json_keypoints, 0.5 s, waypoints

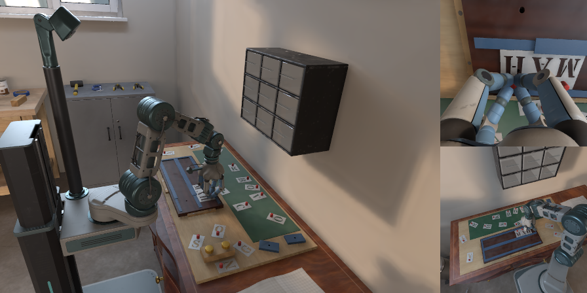R 474 -14 49, 0 0 -100, 68 73 0, 6, tips 0 -12 157, 12 0 157, 0 13 157, -14 0 157. Base. Camera 91 -989 775, 36 83 -43, 93 -37 4
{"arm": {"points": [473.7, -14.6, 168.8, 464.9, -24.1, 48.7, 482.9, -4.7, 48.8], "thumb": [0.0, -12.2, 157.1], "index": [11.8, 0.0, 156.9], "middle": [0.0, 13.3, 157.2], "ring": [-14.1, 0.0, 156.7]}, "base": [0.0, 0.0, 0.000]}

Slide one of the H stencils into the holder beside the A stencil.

{"arm": {"points": [474.6, -11.1, 169.8, 463.3, -23.0, 49.7, 486.2, 1.7, 49.8], "thumb": [0.0, -17.0, 157.3], "index": [16.5, 0.0, 157.3], "middle": [0.0, 17.9, 157.5], "ring": [-18.8, 0.0, 156.9]}}
